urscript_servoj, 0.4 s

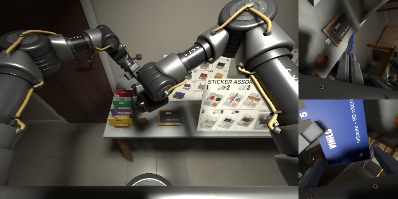R joints 108 -2 -110 121 -63 -42 -84, 495 64 195, 62 38 -69, -64 -27 -72, 99. L joints 97 16 -102 71 -57 50 108, 554 21 213, -38 -62 -69, -62 -38 68, 2. Torso joints 775. Base. Head 0 50. Camera 127 0 616, 64 0 -77, 0 -100 0
servoj([1.8842, -0.0400, -1.9210, 2.1093, -1.1064, -0.7249, -1.4664]) # right
rq_move(25) # right
servoj([1.6921, 0.2826, -1.7757, 1.2319, -0.9911, 0.8802, 1.8768]) # left
rq_move(251) # left
set_torso([0.775])
set_base([0.000, 0.000, 0.0000])
set_head([0.0017, 0.8723])

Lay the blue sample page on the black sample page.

servoj([1.8836, -0.0390, -1.9219, 2.1120, -1.1076, -0.7264, -1.4638]) # right
rq_move(82) # right
rq_move(255) # left
set_base([0.000, 0.000, 0.0004])
